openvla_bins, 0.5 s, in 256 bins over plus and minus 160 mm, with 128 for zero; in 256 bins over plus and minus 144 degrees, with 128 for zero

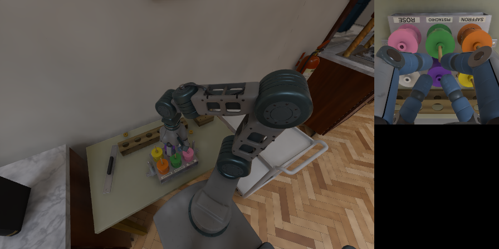R -54 103 647, 0 64 77, -96 -22 18, 22, tips 0 -21 157, 21 0 157, 0 21 157, -21 0 157. Base. Camera 752, 0 -65 -76

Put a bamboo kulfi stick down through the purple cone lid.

163 50 170 128 128 128 35 128 128 128 128 128 128 128 128 128 128 128 128 128 128 128
